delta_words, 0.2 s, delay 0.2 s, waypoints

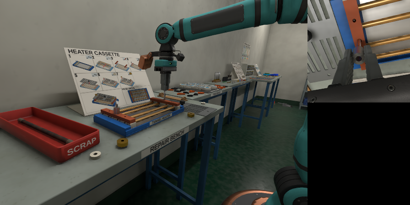R 56 108 707, 1 100 -1, -63 0 -78, 19. Camera 217, 1 25 97, 100 -3 0

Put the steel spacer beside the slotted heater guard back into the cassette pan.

R down 47 tipaway 0 close 19
